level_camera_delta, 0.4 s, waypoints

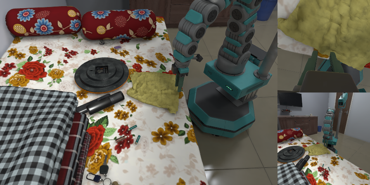R 186 717 764, 1 100 0, -19 0 98, 28. Camera 771, -1 70 71, 100 1 0

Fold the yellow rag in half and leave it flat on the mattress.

R497534499499506500500
